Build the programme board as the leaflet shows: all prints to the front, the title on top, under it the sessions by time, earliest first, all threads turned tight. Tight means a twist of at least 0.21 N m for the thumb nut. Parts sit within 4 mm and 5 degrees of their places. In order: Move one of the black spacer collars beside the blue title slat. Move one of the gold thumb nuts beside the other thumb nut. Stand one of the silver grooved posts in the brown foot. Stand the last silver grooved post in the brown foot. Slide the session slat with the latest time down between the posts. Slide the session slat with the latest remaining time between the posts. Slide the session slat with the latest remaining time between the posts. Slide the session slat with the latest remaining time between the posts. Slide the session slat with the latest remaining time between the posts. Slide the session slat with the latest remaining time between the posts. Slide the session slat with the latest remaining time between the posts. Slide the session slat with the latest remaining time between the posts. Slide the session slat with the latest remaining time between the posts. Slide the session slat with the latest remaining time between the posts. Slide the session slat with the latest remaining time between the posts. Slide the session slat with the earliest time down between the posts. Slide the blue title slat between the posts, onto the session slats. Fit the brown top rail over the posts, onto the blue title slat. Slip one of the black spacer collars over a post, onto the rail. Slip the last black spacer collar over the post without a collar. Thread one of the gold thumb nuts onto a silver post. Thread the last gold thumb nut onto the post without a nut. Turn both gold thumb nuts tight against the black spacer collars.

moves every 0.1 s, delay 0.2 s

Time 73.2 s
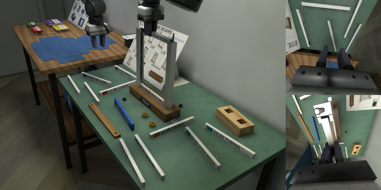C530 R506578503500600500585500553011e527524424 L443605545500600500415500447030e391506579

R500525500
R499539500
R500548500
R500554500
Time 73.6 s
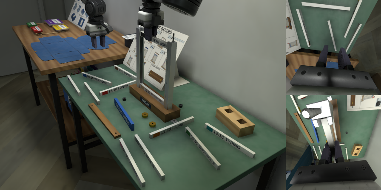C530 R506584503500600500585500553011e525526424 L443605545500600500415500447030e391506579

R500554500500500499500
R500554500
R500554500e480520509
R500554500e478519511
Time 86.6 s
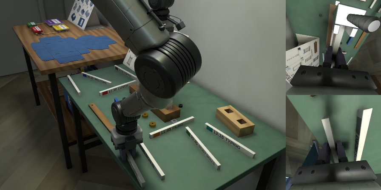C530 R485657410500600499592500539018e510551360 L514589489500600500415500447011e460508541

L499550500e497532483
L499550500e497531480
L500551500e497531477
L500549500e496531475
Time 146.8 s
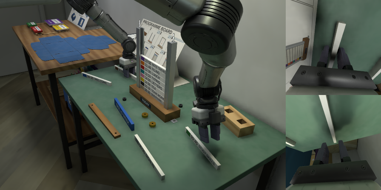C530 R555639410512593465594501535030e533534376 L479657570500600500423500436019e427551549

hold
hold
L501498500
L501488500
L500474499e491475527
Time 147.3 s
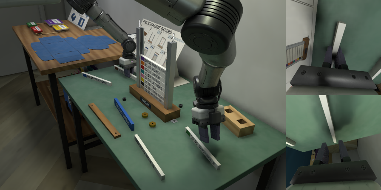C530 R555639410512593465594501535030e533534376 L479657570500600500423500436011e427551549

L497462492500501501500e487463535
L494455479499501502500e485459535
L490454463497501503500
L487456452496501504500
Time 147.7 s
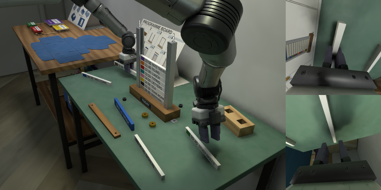C530 R555639410512593465594501535030e532534376 L479647569500600500423500437011e423542558

L486459448496502505500
L486459447497502505500
L487458448497502505500e499479509
L487458448497502505500e504481506
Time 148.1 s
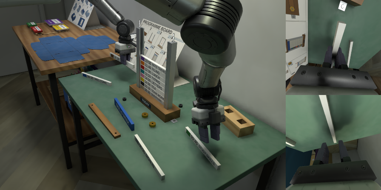C530 R555639410512593465594501535030e532534376 L474629551495600496422494438011e417528568

L488458447496502505500e507484503
L491458447496502505500e512486500
L498457447497502505500e521487495
L507457449497502505500e529489490
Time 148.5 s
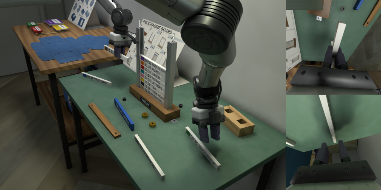C530 R555639411512593465594501535030e532534376 L469611529489599492421487441011e418520571

L519458451496502505500e536489485
L528461455496502506500e542489479
L538463460497502505500
L546466465497501505500
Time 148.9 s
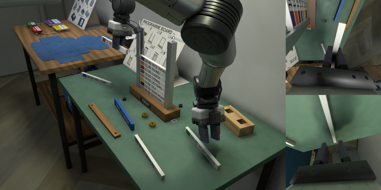C530 R555639410512593465594501535030e532534376 L472593508483598488420479443011e429515568

L550468467497501505500
L551470470497502504500
L551477478498502503500
L548486488499501502500
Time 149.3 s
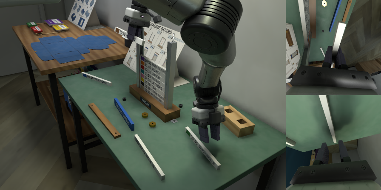C530 R555639410512593465594501535030e532534376 L490579492474595484421470446011e448511556

L537496499499500501500e519498477
L525503507e510499487
L512504507
L504502503
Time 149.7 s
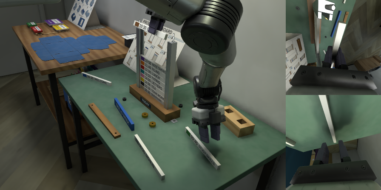C530 R555639410513593465594501535030e532534376 L509572487470594482421465449011e460509543

hold
hold
hold
R497505509505501501500 L502502501
R493510520511501504500 L504504501
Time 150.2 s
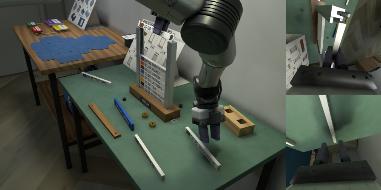C530 R555639410512593465594501535030e532534376 L513573488471594482421466448011e461509542

R487517533519500507500 L505505500
R485523540523500508500 L506504500501501500500
R488527533520500506500 L504503500502502497500
R493527521513500504500 L502503501503502494500
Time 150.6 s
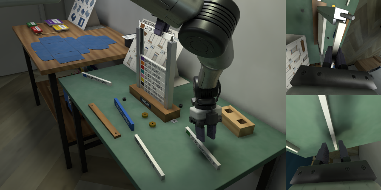C530 R552643418507598479594501535030e531537376 L514574489471594482422466448011e462510541

R496524510 L500503501506501488500
R498519503 L498504501509500483500
R500511500501500500500 L498505500510500482500
L498506500508500485500
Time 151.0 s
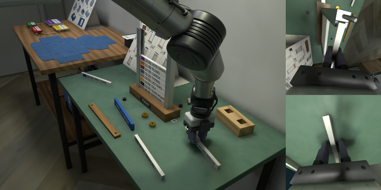C530 R548654428500600499594501535030e526546380 L515576489479597488418476449011e462509541

L499504499505500491500
hold
hold
hold
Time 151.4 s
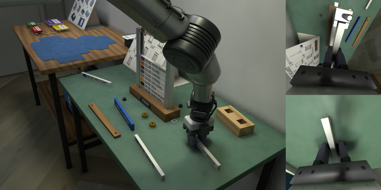C530 R548657428500600500594500534030e525548381 L514578489500600500415500447011e460507544

R500500500500500500470 L500510500e501502498
L500522500
L500537500
L500545499
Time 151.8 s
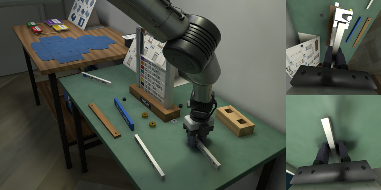C530 R548657428500600500594500535030e525548381 L514579489500600500415500447011e460507544

L499545499
L499538499
L500527500e500513493
Re503497502 L500517500
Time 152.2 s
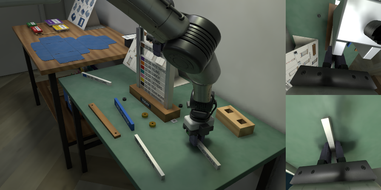C530 R548657428500600500594500535012e525548381 L514596489500600500415500447011e460518540

L501507500
L500502500
hold
hold
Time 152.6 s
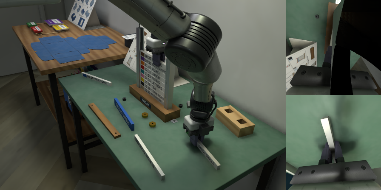C530 R548657428500600500594500535011e526547382 L514604488500600500415500447011e460522538

L500500501500500500521
hold
hold
hold
hold
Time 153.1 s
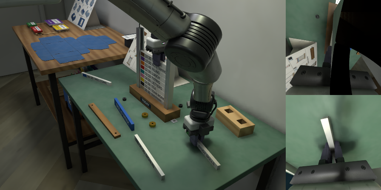C530 R548657428500600500594500535011e526547382 L514604489500600500415500447011e460522538

hold
hold
hold
R500498500
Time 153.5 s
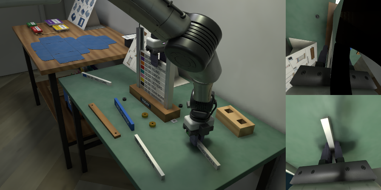C530 R548657428500600500594500535011e526547382 L514604489500600500415500447032e460522538

R500488500
R499476500
R493464503499500501500
R485457509499499502500 L500498499
R472457516499498503500 L500488500
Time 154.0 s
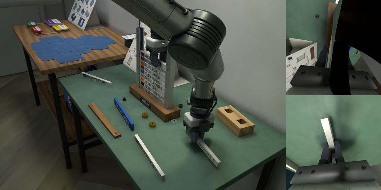C530 R548652428500600500594500535011e528544379 L514604489500600500415500447032e460522538

R461459522498498505500 L497478499
R456461525498497505500e508485504 L484474491
R455460526498497505500e508486509 L468477483
R455460525497497506500e507488512 L453488483501499501500
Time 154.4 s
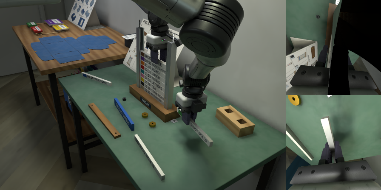C530 R537634434496600498593504536011e532534373 L514600488500600500415500447032e460519540

R455460525497497506500e506492515 L445500492502498502500
R456460527498497505500e506492519 L448513514503496503500
R457460528498497505500e506491524 L455522535504495503500
R462459533497497506500 L460526546505494504500
